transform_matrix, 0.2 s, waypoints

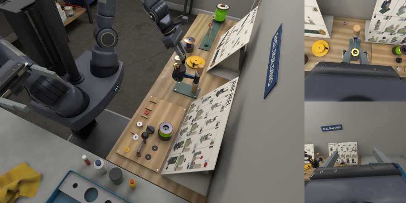R 215 -309 413, 99 13 -7, 13 -99 -2, 110. L 463 248 220, 60 -1 -80, -1 -100 0, 24. Base. Camera 624 -494 802, -24 57 -79, 91 41 2
right matrix: 0.072 0.127 0.989 0.215 -0.012 -0.992 0.128 -0.309 0.997 -0.021 -0.070 0.413; gripper: 0.110
left matrix: 0.800 -0.014 0.600 0.463 -0.013 -1.000 -0.007 0.248 0.600 -0.003 -0.800 0.220; gripper: 0.024
base: 0.000 0.000 0.000

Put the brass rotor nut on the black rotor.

right matrix: 0.072 0.127 0.989 0.214 -0.012 -0.992 0.128 -0.309 0.997 -0.021 -0.070 0.413
left matrix: 0.800 -0.015 0.600 0.462 -0.014 -1.000 -0.007 0.247 0.600 -0.002 -0.800 0.199; gripper: 0.018
